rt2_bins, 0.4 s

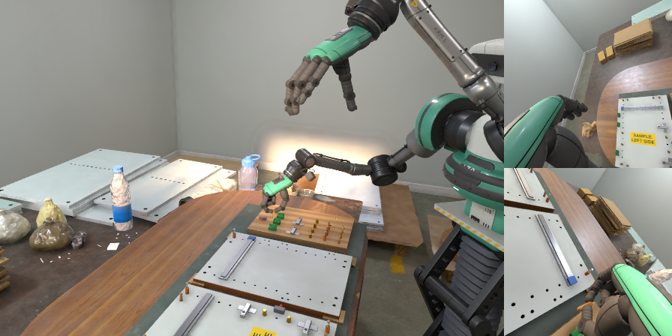R 513 -371 299, 4 -1 -100, 100 -1 4, 0, tips 18 35 106, 19 54 108, 7 45 64, -10 42 57, -22 42 52. L 598 142 767, 0 0 -100, -100 0 0, 96, tips 15 12 123, 21 -106 124, 4 -106 125, -13 -107 122, -28 -104 102. Base. Camera 883 765 884, -23 -91 -33, -97 24 2

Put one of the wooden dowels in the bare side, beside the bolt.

0 201 131 117 129 125 99 255 128 128 128 128 128 128 128 128 128 128 128 128 128 128 128 128 128 128 128 128 128 0 128 128 128 128 128 128 128 128 128 128 128 128 128 128 128 128 128 128
